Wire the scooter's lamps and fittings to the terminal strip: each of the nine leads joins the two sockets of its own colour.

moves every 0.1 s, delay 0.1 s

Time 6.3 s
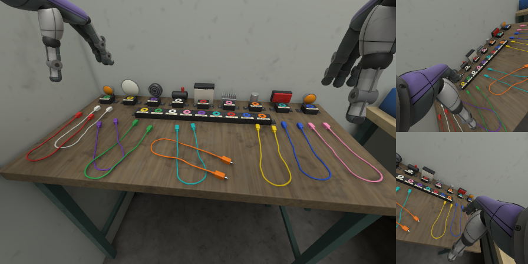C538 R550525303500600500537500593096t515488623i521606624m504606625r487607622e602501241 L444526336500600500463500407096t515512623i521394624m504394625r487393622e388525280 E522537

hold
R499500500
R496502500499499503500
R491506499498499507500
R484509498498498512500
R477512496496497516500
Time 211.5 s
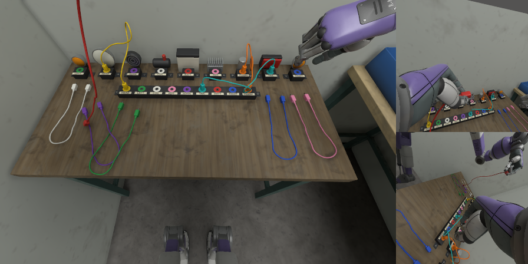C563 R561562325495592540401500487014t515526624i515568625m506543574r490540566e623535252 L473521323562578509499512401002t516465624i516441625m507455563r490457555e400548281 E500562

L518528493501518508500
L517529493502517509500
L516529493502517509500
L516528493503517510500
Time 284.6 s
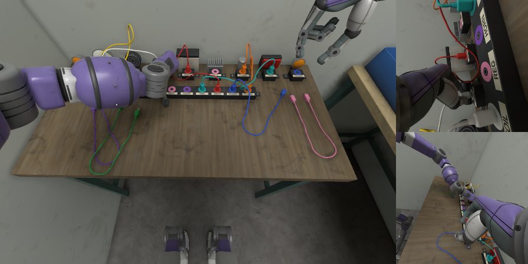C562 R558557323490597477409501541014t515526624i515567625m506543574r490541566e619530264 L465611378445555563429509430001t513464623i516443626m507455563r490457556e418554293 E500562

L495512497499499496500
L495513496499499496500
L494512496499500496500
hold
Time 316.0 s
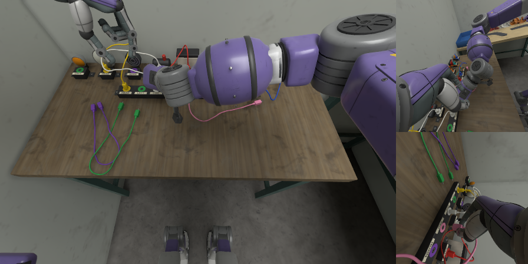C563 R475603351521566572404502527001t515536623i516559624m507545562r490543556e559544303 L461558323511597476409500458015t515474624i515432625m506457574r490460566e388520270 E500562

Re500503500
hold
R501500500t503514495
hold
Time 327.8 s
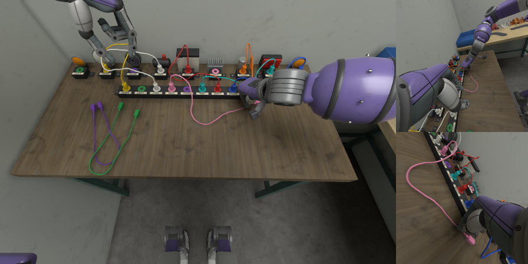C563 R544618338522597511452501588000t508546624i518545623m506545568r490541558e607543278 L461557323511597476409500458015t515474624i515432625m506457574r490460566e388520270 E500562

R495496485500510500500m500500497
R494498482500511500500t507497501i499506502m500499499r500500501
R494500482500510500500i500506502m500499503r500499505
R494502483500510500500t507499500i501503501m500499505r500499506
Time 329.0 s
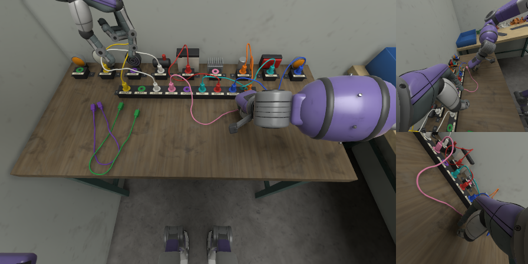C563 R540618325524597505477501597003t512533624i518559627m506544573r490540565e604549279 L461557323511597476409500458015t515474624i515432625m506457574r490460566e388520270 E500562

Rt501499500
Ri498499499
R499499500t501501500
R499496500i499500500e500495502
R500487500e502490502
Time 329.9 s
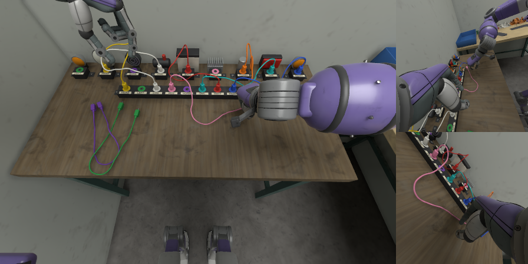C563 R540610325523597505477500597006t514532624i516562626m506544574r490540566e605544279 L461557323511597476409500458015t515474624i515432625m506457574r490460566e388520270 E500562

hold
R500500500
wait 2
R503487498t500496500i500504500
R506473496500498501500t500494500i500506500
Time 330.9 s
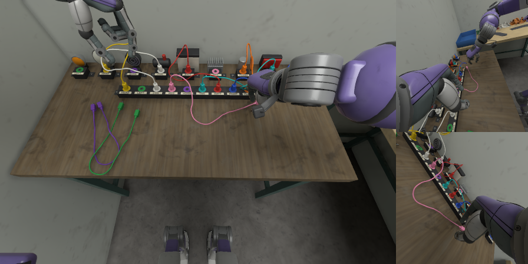C563 R544596323520598508466499594013t515527625i515567626m506544574r490540566e614537271 L461557323511597476409500458015t515474624i515432625m506457574r490460566e388520270 E500562

R513487504500481505500t500504499i500497499
R511494508500481504500t501509498i501492498m500500498r500500498e509491480
R510503513500481502500t500501500i500499500m500501500r500500501e504493491
R508513517500481500500t500505498i500494498m500500499r500500499
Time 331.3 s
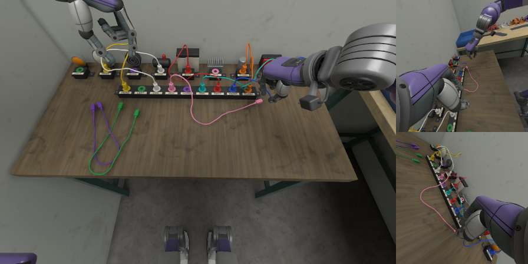C563 R549589325510599512442496581001t515535623i516559625m506543574r490540565e621532259 L461557323511597476409500458015t515474624i515432625m506457574r490460566e388520270 E500562

R505525521501481497500t499495501i499505501m500500502r500500501
R503534525502483495500i499504501m500500501r500500501
R501543526503486494500
R499545524503490494500t500498501
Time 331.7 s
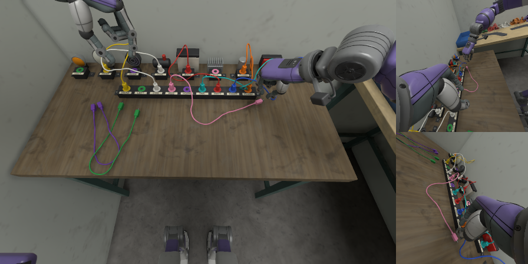C563 R551599334510598515422498563002t515535623i516560625m506544574r490540565e619533263 L461557323511597476409500458015t515474624i515432625m506457574r490460566e388520270 E500562

R498540516502495496500
R498531509
R500520503501500499500
R501512501i500499500e497502504
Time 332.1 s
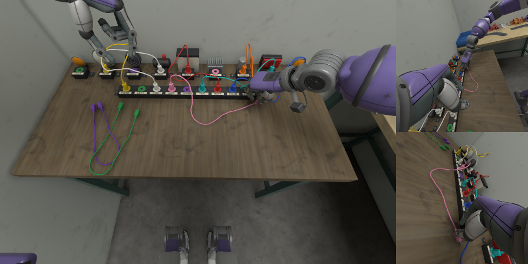C563 R551615341513597519417501555005t515533624i515561625m506544574r490540566e613539271 L461557323511597476409500458015t515474624i515432625m506457574r490460566e388520270 E500562

R500506500i500499500
Ri500500501
Ri500501500
hold
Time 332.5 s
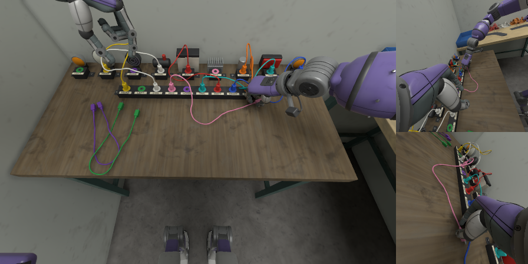C563 R551619342514597519417501555005t515532624i515561626m506544574r490540566e612540272 L461557323511597476409500458015t515474624i515432625m506457574r490460566e388520270 E500562

hold
hold
hold
Rt500505500i500496500
hold
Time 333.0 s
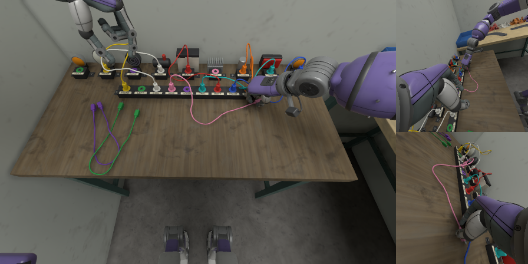C563 R551619342514597519417501556005t515533624i516561625m506544574r490540566e612540272 L461557323511597476409500458015t515474624i515432625m506457574r490460566e388520270 E500562

Rt500506500i500495500
Rt500505500i501495500
Rt500505500i501495500
Rt500505500i501495500
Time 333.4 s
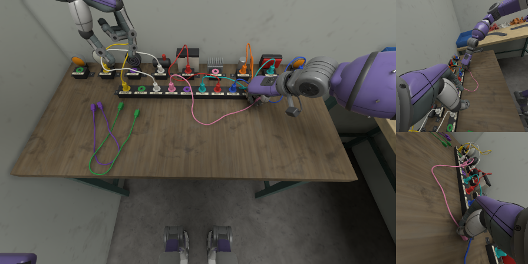C563 R551619342514597519417501556000t515539625i516555626m506544574r490540566e612540272 L461557323511597476409500458015t515474624i515432625m506457574r490460566e388520270 E500562

Rt500501499i501494499
Ri501493498
Rt500505498i500495498
Rt501510497i501492497m500500498r500500498
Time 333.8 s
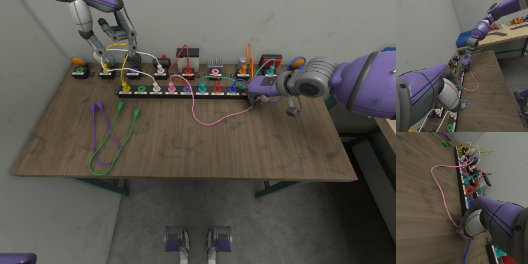C563 R551619342514597519417501556000t515539625i517551626m506544574r490540566e612540272 L461557323511597476409500458015t515474624i515432625m506457574r490460566e388520270 E500562

Rm500500497r500500497
Rm500500497r500500497
Rm500500497r500500497
Rm500500497r500500497
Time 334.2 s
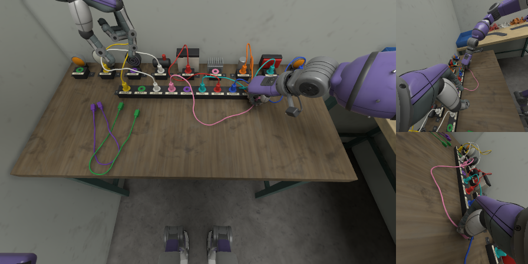C563 R551619342514597519417501556000t515541624i517552626m506544571r490540563e612540272 L461557323511597476409500458015t515474624i515432625m506457574r490460566e388520270 E500562

Rm500500497r500500497
Rm500500497r500501497
R499500498m500500497
R498499495500503500500m500500497
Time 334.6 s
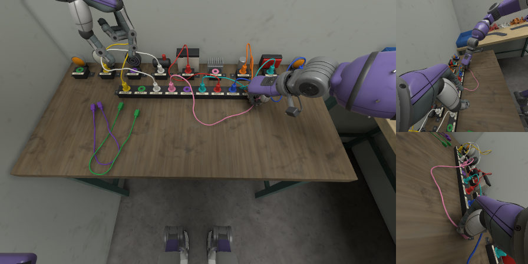C563 R551619341514597519417501556000t515541624i517552626m506544567r490541559e612540272 L461557323511597476409500458015t515474624i515432625m506457574r490460566e388520270 E500562

R496497490500506500500r500501499
R494496485501507499500t500508497i501491497
R494496482501509499500m500501499r500501499
R494497480501511499500t501509497i502490496m500501499r500501498
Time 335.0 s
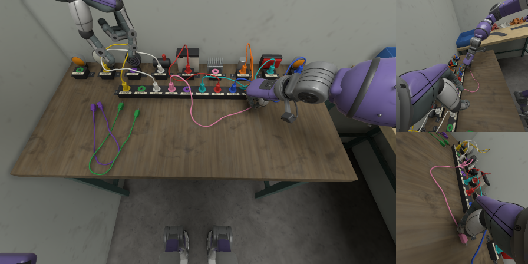C563 R549617336517597519422501563000t515543624i517551625m506544565r490542558e614541270 L461557323511597476409500458015t515474624i515432625m506457574r490460566e388520270 E500562

R493499479502511499500t501511496i502488495m500501499
R493502480502510499500t502513496i502487495m500500499
R494503484501509499500t502514495i502486494
R495503488500507499500t503515495i503484494
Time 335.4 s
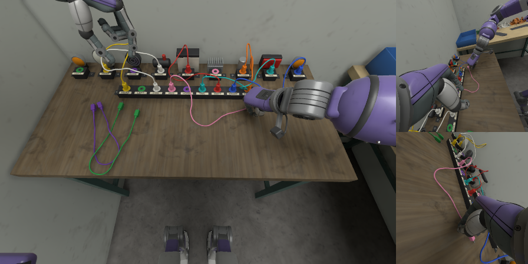C563 R547617328521596518433501574000t514542624i516552626m506545564r490543556e615545266 L461557323511597476409500458015t515474624i515432625m506457574r490460566e388520270 E500562

R497502493500504499500t502513495i502486494m500500501r500500501
R499501497t501503498i501496498m500499505r500499504
Rt501493500i500507500m500500507r500499505
Rt501489500i499511500m500500506r500497507
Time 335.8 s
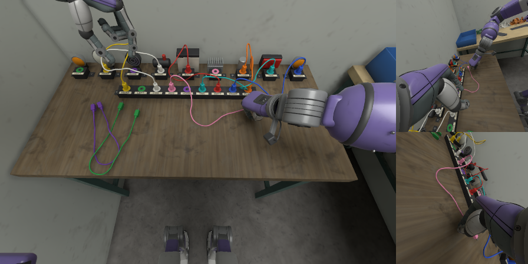C563 R546618325523596517437501578000t514542624i516552625m506544567r490542559e615547266 L461557323511597476409500458015t515474624i515432625m506457574r490460566e388520270 E500562

Rm500500503r500498506
Rm500500502
Rt500499500m500500502
Rm500500502
R500499500
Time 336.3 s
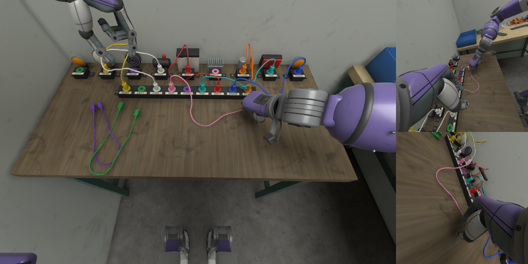C563 R546618325523596517437501577007t515532624i516563626m506544572r490540566e615547266 L461557323511597476409500458015t515474624i515432625m506457574r490460566e388520270 E500562

R500496500m500499501
R500487500m500499501
R500476500
R500476500
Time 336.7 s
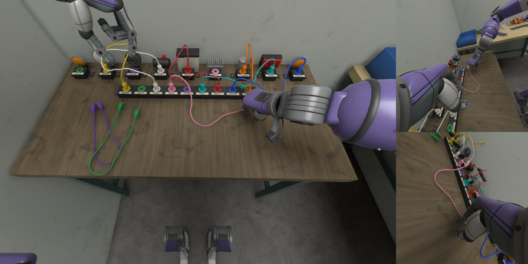C563 R546614325523596517437501577006t515532624i516563626m506543574r490540566e615546266 L461557323511597476409500458015t515474624i515432625m506457574r490460566e388520270 E500562

R499488499
hold
hold
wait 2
R504489503500499500500t500494500i499506500
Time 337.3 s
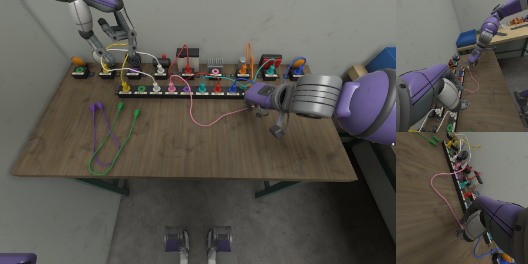C563 R546609325523596517437501577006t515532624i516563626m506543574r490540566e616544265 L461557323511597476409500458015t515474624i515432625m506457574r490460566e388520270 E500562

R508480506499497500500e505484497
R509480506498492498500
R508485506496486496500
R508488506495482496500
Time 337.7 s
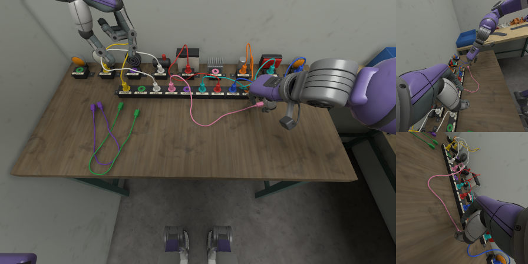C563 R548603327523596517432503574014t515527624i515568626m506543574r490540566e617539264 L461557323511597476409500458015t515474624i515432625m506457574r490460566e388520270 E500562

R507489506495482496500
R506491506495482496500
R506493505495481496500
R505493505496481496500
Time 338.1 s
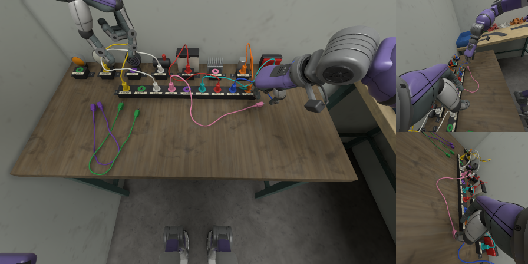C563 R551598329524596516416512553015t515526624i515569626m506543574r490540566e618534265 L461557323511597476409500458015t515474624i515432625m506457574r490460566e388520270 E500562

R505493505496481496500
R505494505496481496500
R505495505496481496500
R504496505496482496500
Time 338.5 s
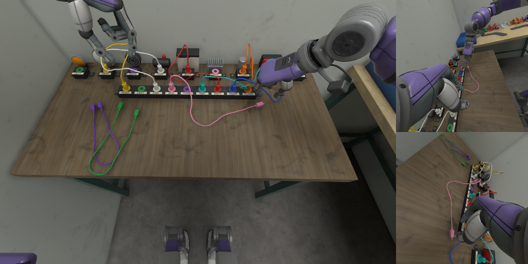C563 R554596331525595518406520527015t515526624i515569626m506543574r490540566e616532268 L461557323511597476409500458015t515474624i515432625m506457574r490460566e388520270 E500562

R503496505496482497500
R503496504496481497500e492495512
R503497504496481497500
R502497504496482497500
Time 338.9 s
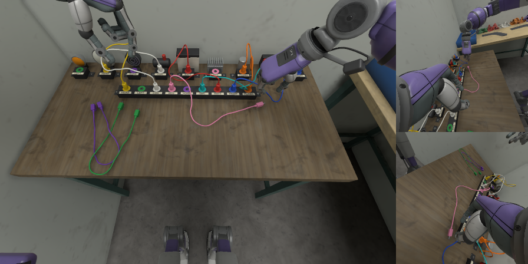C563 R555594333524595519403525499015t515526624i515569626m506543574r490540566e613531272 L461557323511597476409500458015t515474624i515432625m506457574r490460566e388520270 E500562

R502498504496482496500
R502498504496481496500
R501499504495481497500
R500500504494482497500
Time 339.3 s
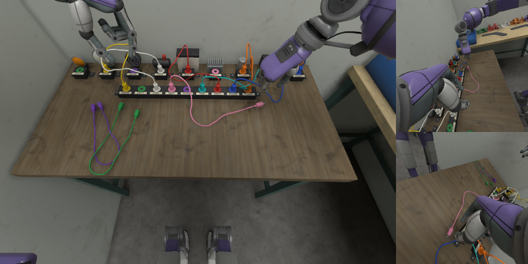C563 R556593335524595520409529471015t515526624i515569626m506543574r490540566e609531278 L461558323511597476409500458015t515474624i515432625m506457574r490460566e388520270 E500562

R500500504494482496500
R499500504495482496500
R499500504494483496500
R499501504494483496500e480497518
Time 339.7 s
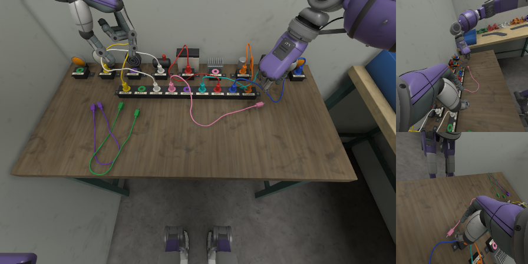C563 R556593337523596518421529446015t515526624i515569626m506543574r490540566e603531285 L461557323511597476409500458015t515474624i515432625m506457574r490460566e388520270 E500562

R498502504494482495500e479496517
R498502503493482494500
R497503503493483494500
R497504503493484494500
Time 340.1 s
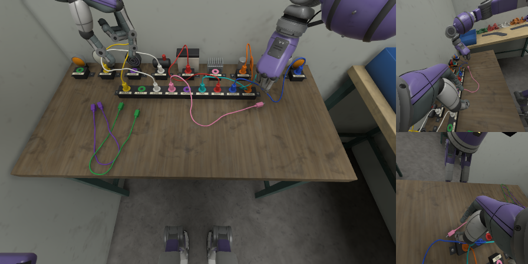C563 R555593338525596515440528425015t515526624i515569626m506543574r490540566e594531292 L461557323511597476409500458015t515474624i515432625m506457574r490460566e388520270 E500562

R496504503493484493500
R496505502493483492500
R495506502493484492500t500502500i500498500
R495506502493484492500
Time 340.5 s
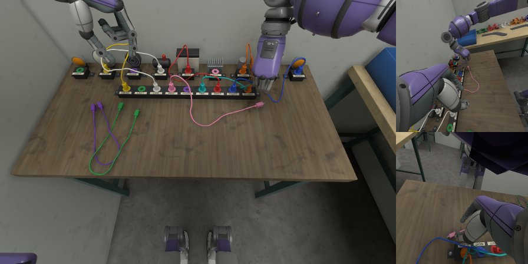C563 R554595339531594512463524410015t515526624i515569626m506543574r490540566e583532298 L461558323511597476409500458015t515474624i515432625m506457574r490460566e388520270 E500562

R495506502493485491500t501508498i501492498m500500498r500501499e472501510
R494508502494485491500t501500500i500499500m500501500r500500501e471498510
R493508502494485490500t501505499i501495499m500500499r500500499e470498508
R493509501494485489500t499497501i499502501m500500501r500500501e468498507
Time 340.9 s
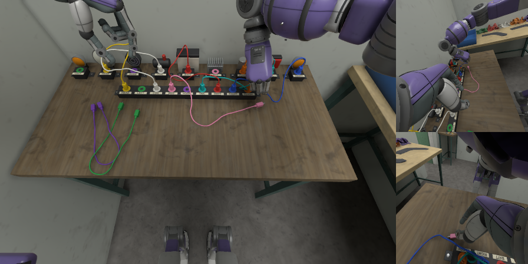C563 R552598340540591511487517402007t516531623i516563625m506543573r490540565e571532303 L461557323511597476409500458015t515474624i515432625m506457574r490460566e388520270 E500562

R493510501495485489500t500501500i500498500e468500506
R494511500496485489500t500508498i501492498m500500498r500500498
R494512500495485488500t500499501i500502501m500500501r500500501
R494514500496486488500r500500501
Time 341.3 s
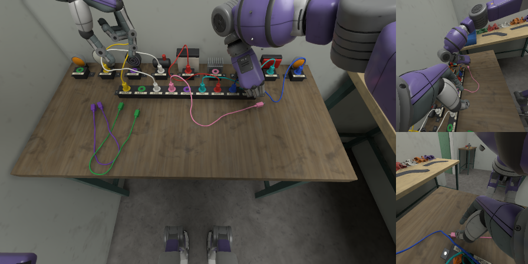C563 R550602340551585514512509401005t516532623i516561625m507543573r490540565e558533305 L461557323511597476409500458015t515474624i515432625m506457574r490460566e388520270 E500562

R493516500497487489500i499506501
R495522499498490492500
R497524500499495496500
R499515501
